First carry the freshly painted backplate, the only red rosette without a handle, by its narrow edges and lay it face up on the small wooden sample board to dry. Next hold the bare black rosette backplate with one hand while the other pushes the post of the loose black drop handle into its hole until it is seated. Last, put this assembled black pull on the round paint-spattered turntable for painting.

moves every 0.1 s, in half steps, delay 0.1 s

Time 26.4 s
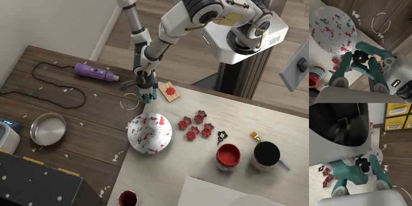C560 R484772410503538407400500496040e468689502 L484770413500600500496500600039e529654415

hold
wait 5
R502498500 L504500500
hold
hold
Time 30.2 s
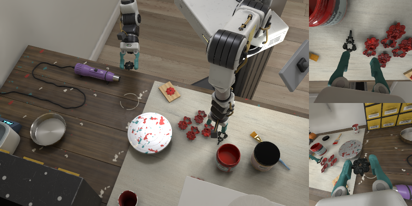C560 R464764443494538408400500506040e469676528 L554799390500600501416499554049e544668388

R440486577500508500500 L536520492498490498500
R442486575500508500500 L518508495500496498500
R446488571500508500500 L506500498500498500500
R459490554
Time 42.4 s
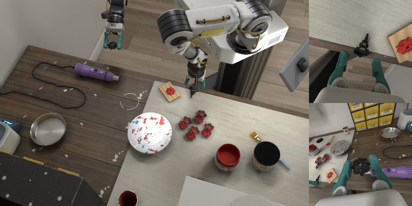C560 R448761464487537408401500514040e474670538 L533804444500600500405500531058e511681419

hold
L500500500
hold
L500500502
hold
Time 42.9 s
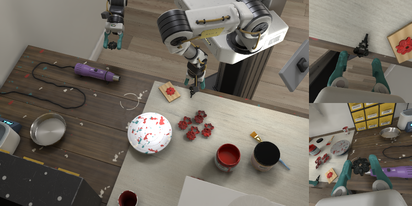C560 R448761464487537408401500514040e474670538 L533804444500600500405500531058e511681419

hold
hold
L502506500500500500497
L502516502500500500495
L500524502
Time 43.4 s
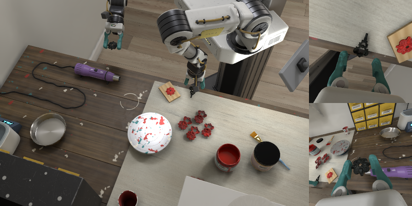C560 R448761464487537408401500514040e474670538 L533805444500600500405500531058e511682419

L500524502
L502520502
L502516500
hold
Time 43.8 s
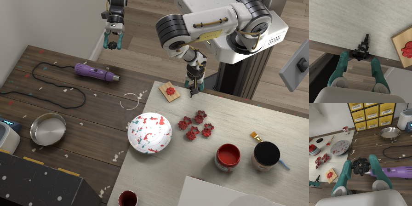C560 R448761464487537408401500514040e474670538 L533809445500600500405500531053e510687419

L500504500
hold
L502500500500502500486
hold
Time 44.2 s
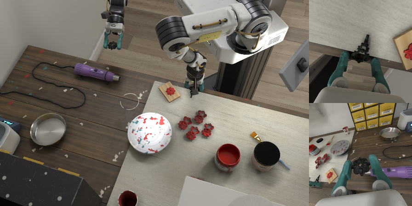C560 R448761464487537408401500514040e474670538 L533811445500600500405500531053e510689419

hold
hold
hold
L502498500500500500496
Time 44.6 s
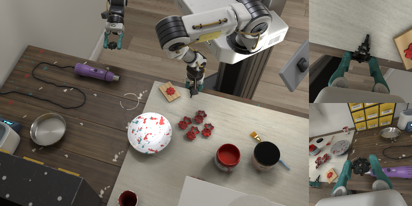C560 R448761464487537408401500514040e474670538 L533811445500600500405500532041e510689419

L502498500500500500490
L502498500500500500490
hold
hold
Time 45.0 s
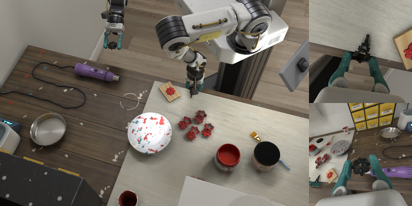C560 R448761464487537408401500514040e474670538 L533811445500600500405501532041e510688419

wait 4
L502500500
L502500502500500502510
L502500502500500502507
hold
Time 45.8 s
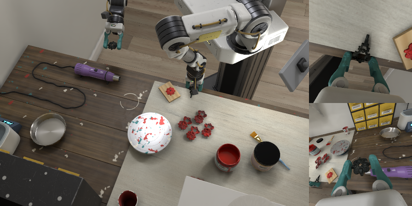C560 R448761464487537408401500514040e474670538 L533811445500600500405500532041e510689419

hold
hold
hold
hold
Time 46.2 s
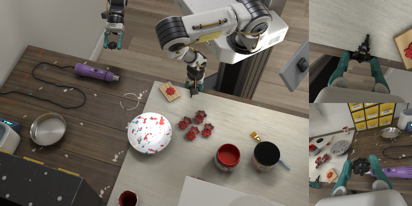C560 R448761464487537408401500514040e474670538 L533811445500600500405500532048e510689419

L502498496
L500498492
hold
hold
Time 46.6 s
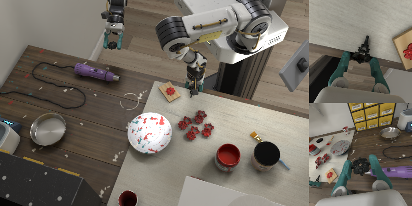C560 R448761464487537408401500514040e474670538 L533811444500600500405500532048e510689419

hold
L502500498500500500489
hold
hold
hold
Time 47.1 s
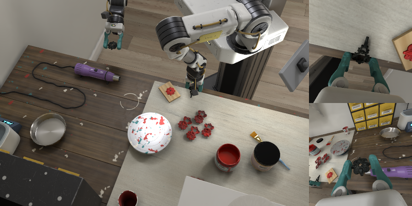C560 R448761464487537408401500514040e474670538 L533811444500600500405500532042e510688419

L502498500500500500492
hold
hold
hold
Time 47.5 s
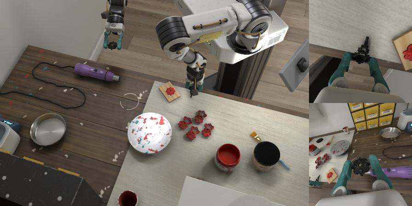C560 R448761464487537408401500514040e474670538 L533811444500600500405500532041e510688419

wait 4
L502496500
L500490498
L500480494
L497472490
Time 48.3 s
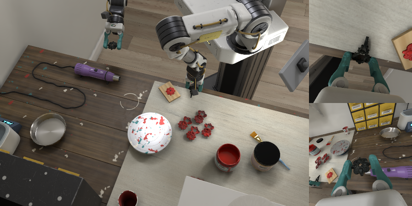C560 R448761464487537408401500514040e474670538 L533810444500600500405500532041e510688419

L493464484502498500500
L483458479502494502500
L465450484506488504500
L448444495510482507500
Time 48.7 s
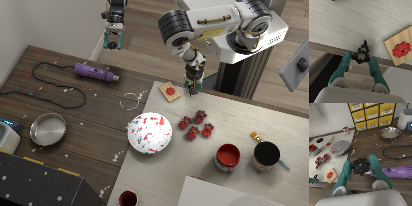C560 R448761464487537408401500514040e474670538 L531804442500600500405500531041e513679417

L434440506515476509500
L426440510517470509500
L423440512517470509500
L421438514519470509500
